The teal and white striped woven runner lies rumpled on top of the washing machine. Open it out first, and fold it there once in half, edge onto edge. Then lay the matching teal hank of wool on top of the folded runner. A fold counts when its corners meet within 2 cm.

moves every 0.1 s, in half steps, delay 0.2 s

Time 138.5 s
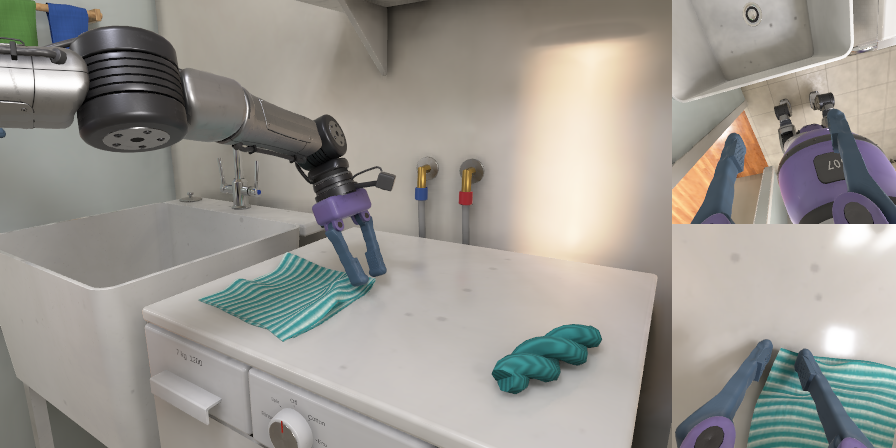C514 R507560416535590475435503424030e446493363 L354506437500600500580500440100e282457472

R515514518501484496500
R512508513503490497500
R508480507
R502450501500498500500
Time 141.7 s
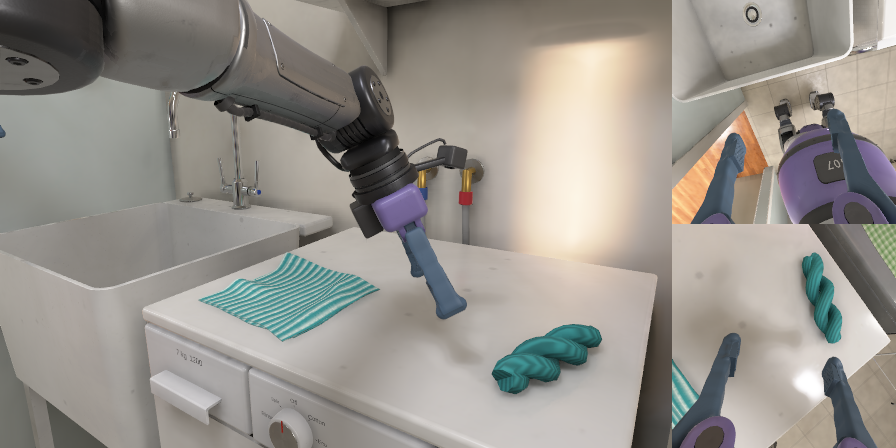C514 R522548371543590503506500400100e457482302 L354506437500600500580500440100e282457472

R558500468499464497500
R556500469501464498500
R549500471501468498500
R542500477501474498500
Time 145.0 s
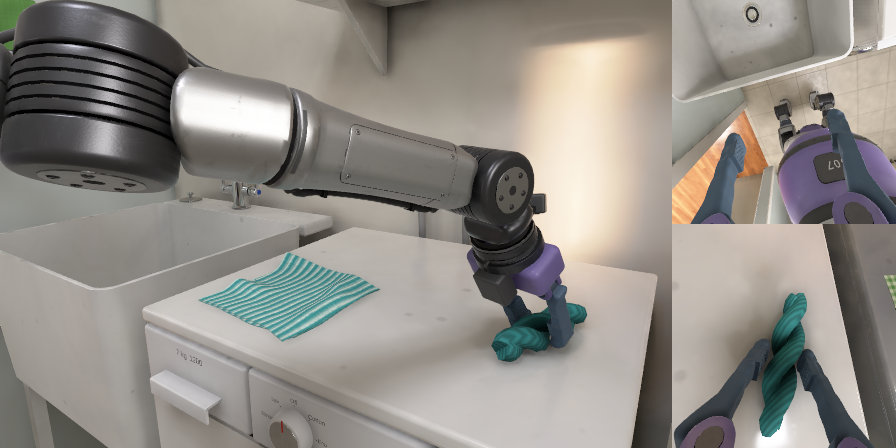C514 R553562374546584530555500416036e459497322 L354506437500600500580500440100e282457472

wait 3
R484472509
R467444516e504446453
R455424518
R446422525
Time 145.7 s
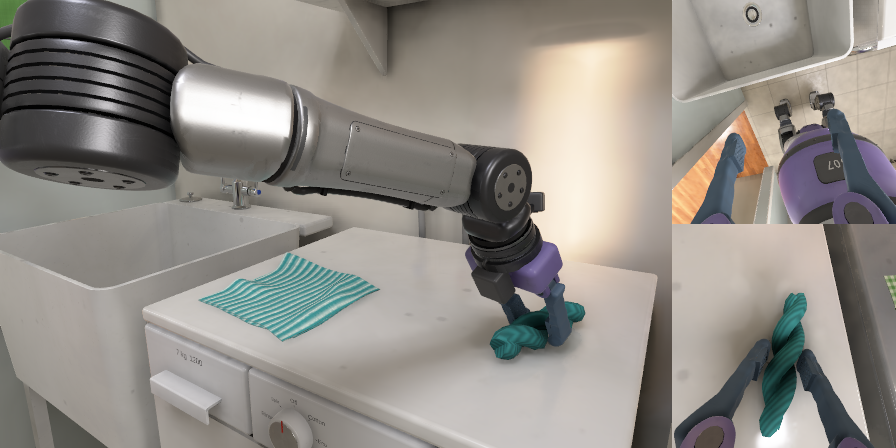C514 R552560375546584530555500416035e459495320 L355506437500600500580500440100e283457472

R430446535500494500500
R418474541500490500500
R410490544499488502500
R407498547499488502500
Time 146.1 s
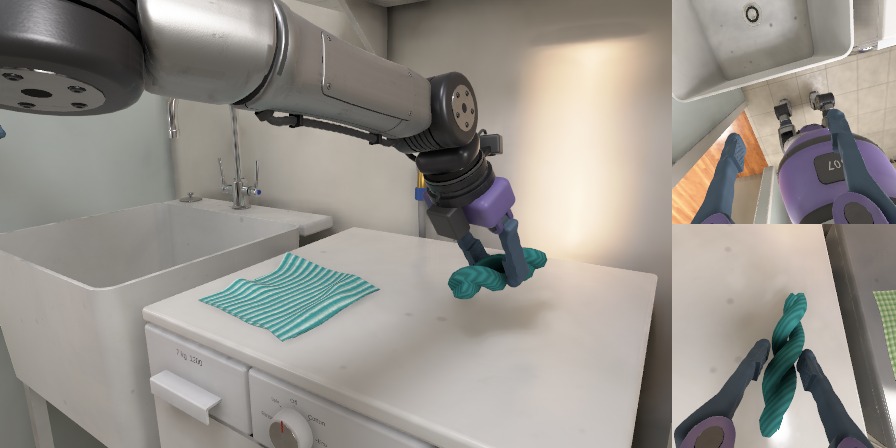C514 R540545381546584530556499417035e458484309 L354506437500600500580500440100e283457472

R407500545502488501500e497488486
R407498545502486501500e498490493
R407496545499486502500e499494497
R407498545499488502500e501496504
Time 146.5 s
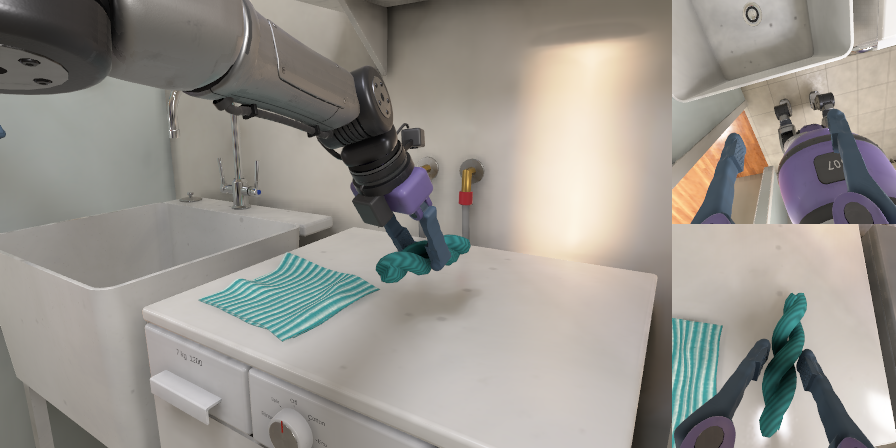C514 R520544391543583534563500422035e457481303 L354506437500600500580500440100e283457472

R407500547500488500500e502492513
R407500547500488500500
R407498545499488502500
R412502543499488502500
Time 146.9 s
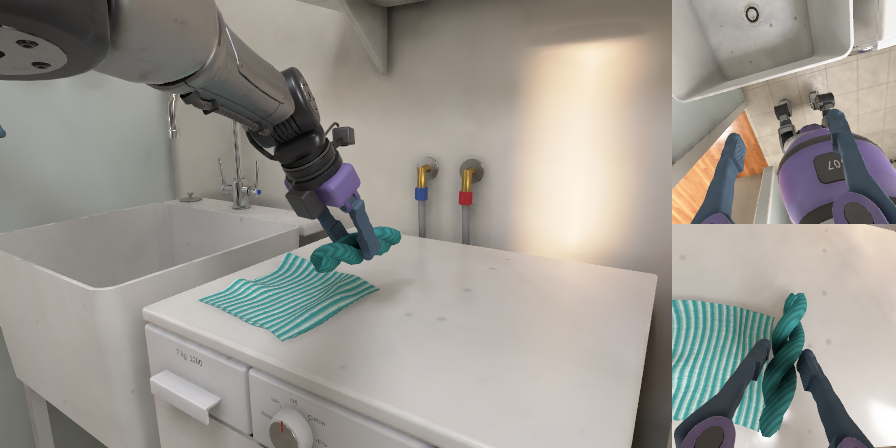C514 R499544401539584538570500429035e457480304 L354506437500600500580500440100e283457472

R428516536500490500500
R448530526500494500500
R469542515502496501500e503508522
R485548507e502508518
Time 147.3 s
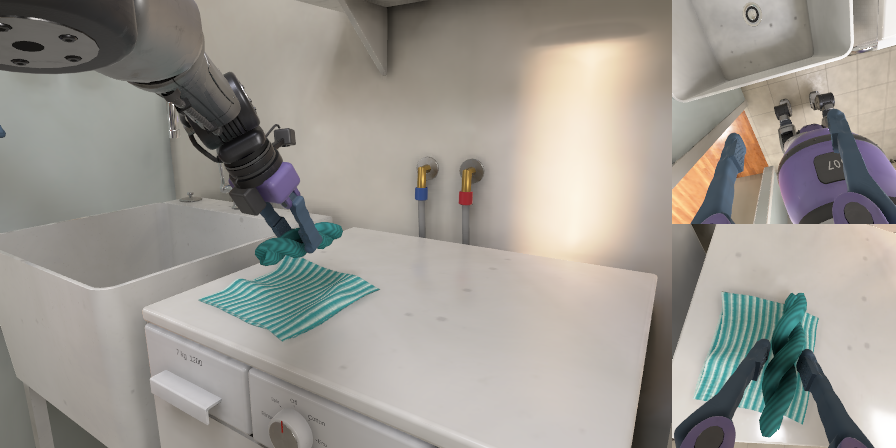C514 R480545410536584541576499435035e458479310 L354506437500600500580500440100e283457472

R492544504
R497538501
R498532499
R500528500
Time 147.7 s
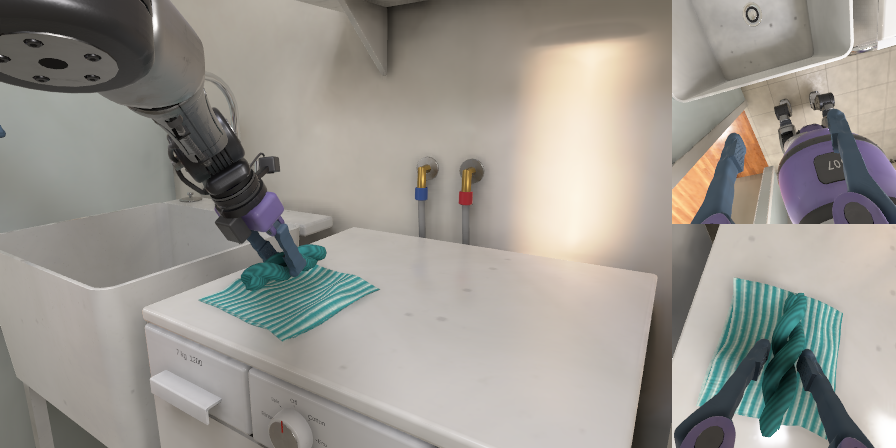C514 R475555413535584542577500436035e459481314 L354506437500600500580500440100e283457472

R500516500
R500504500
hold
hold
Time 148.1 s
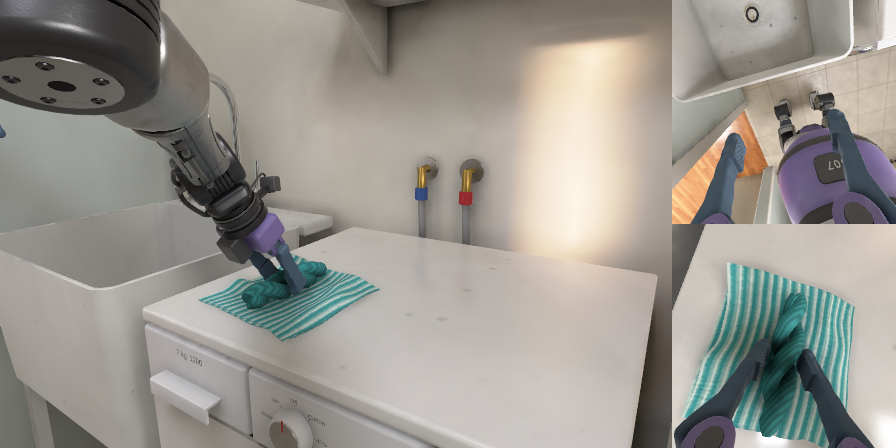C514 R475561413535584542577500436035e459484315 L354506437500600500580500440100e282457472

R500500500500500500537
hold
R500500500
hold
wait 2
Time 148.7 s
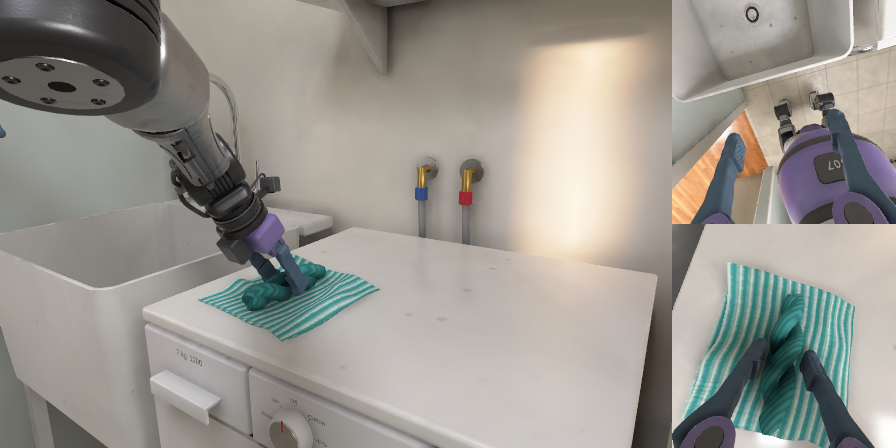C514 R475561413535584542577500436054e459484315 L354506437500600500580500440100e283457472

hold
hold
R499484497
R496456494
R496430488
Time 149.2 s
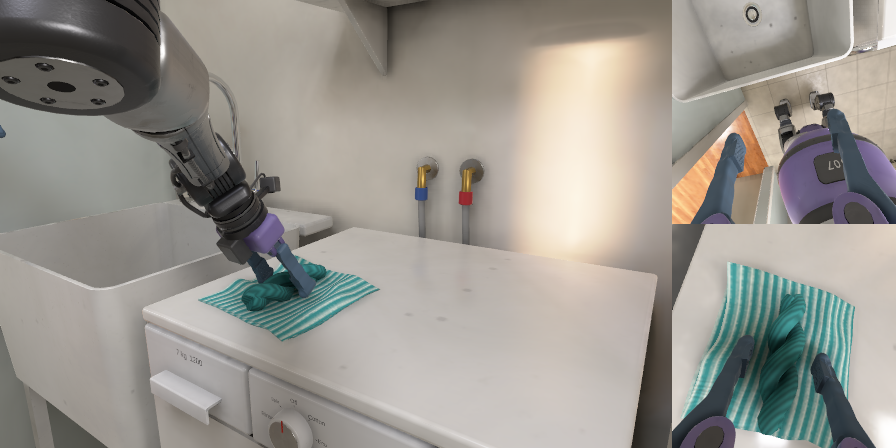C514 R475561413535584542577500436072e459484315 L354506437500600500580500440100e283457472

R499418478e493470459
R514424460
R534444440501502498500
R547458428503502497500
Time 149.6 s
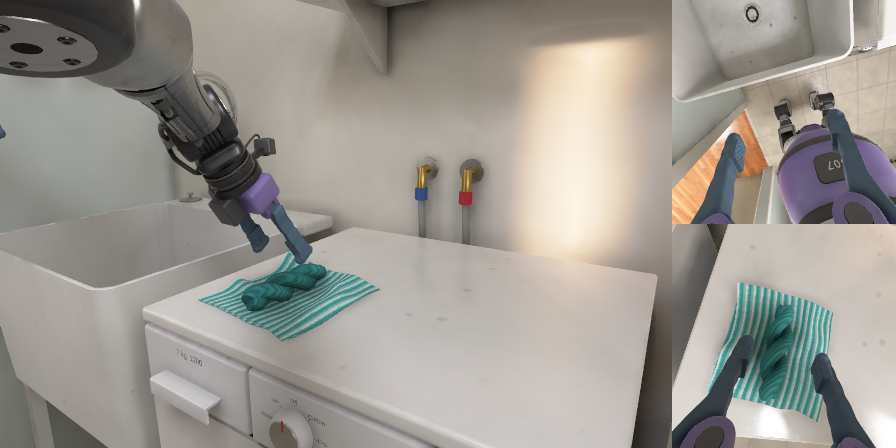C514 R475545409535583543577500436072e458480309 L354506437500600500580500440100e283457472

R553462423503502497500
R552462425503502497500
R550462426503502497500
R550462426503502497500
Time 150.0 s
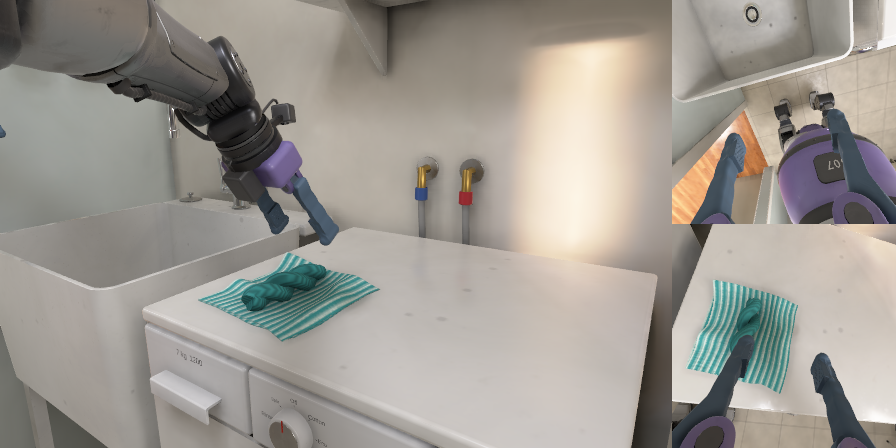C514 R485535393537582544576500435072e454482291 L354506437500600500580500440100e282457472

R549462428503504497500
R542468436503502497500
R532476452
R521486471501502498500
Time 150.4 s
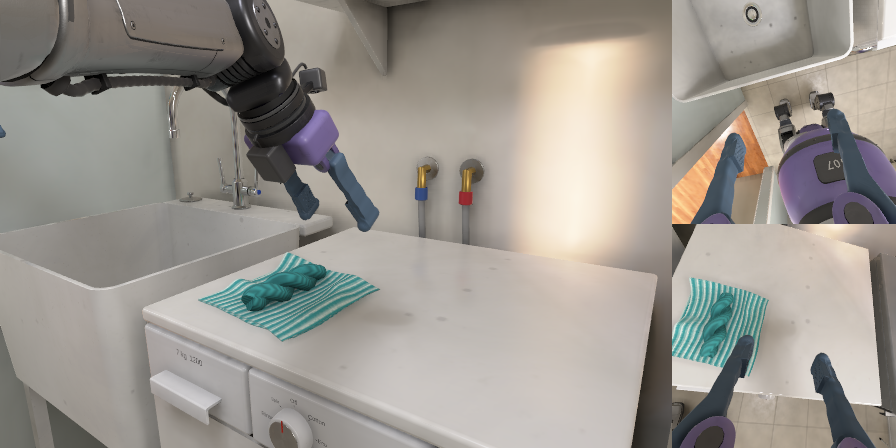C514 R496527376540580546575500434072e448487277 L354506437500600500580500440100e282457472

R508494488
hold
hold
hold
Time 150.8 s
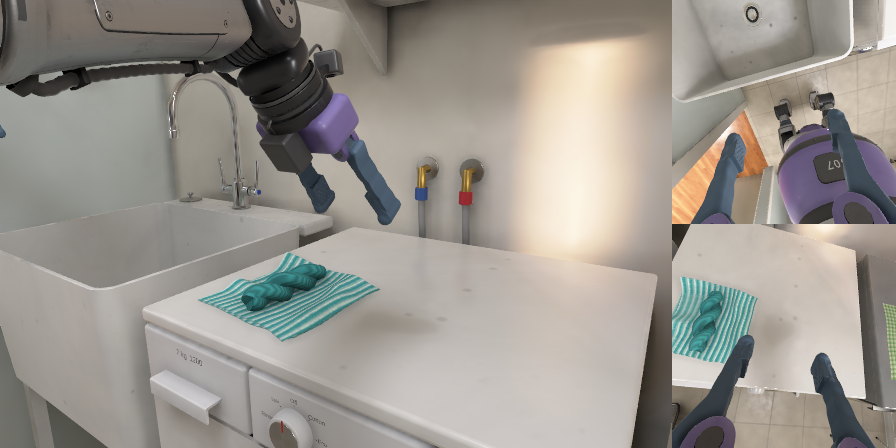C514 R499524371541579546575500434072e445490272 L354506437500600500580500440100e282457472

hold
hold
hold
hold
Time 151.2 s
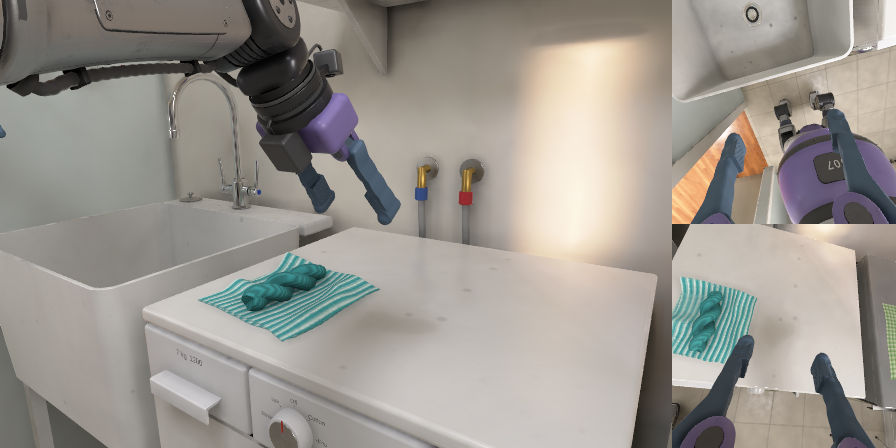C514 R499524371541579546575500434072e445490272 L354506437500600500580500440100e283457472

hold
hold
hold
hold
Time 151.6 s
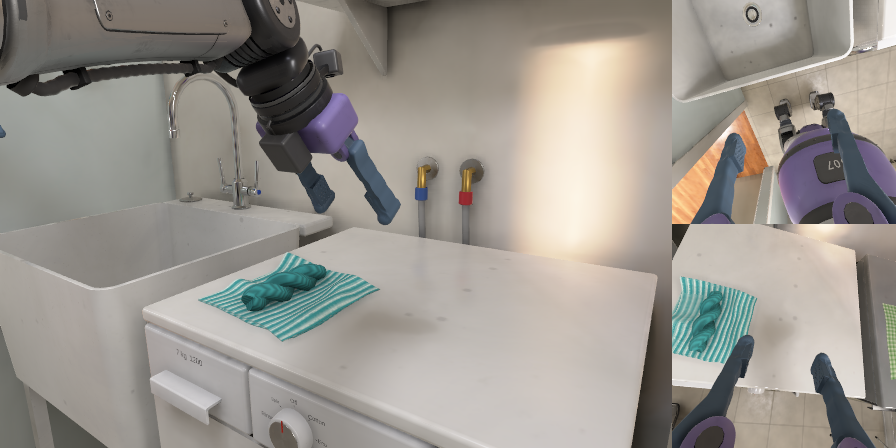C514 R499524371541579546575500434072e445490272 L354506437500600500580500440100e283457472

done
